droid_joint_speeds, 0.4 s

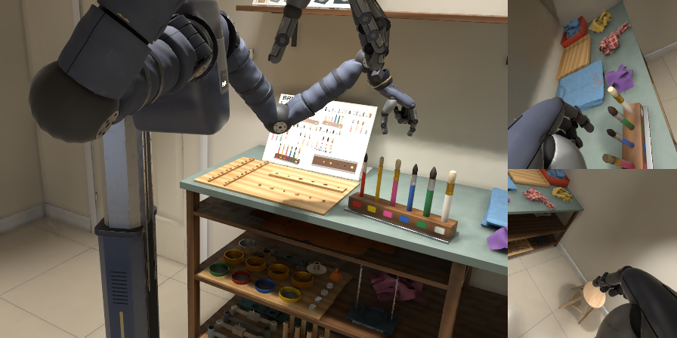R joints -49 80 105 116 98 -107 17, 316 -469 582, 0 0 -100, 100 0 0, 96, tips 15 -12 123, 21 106 124, 4 106 125, -13 107 122, -28 104 102. L joints 30 26 -1 102 27 -93 3, 588 323 297, 0 0 -100, -100 6 0, 36, tips 15 -12 124, 15 -82 126, 6 -44 75, -9 -40 65, -21 -39 59. Torso joints 851. Base. Camera 282 -1073 643, -7 94 -33, 100 9 3

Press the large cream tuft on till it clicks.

done
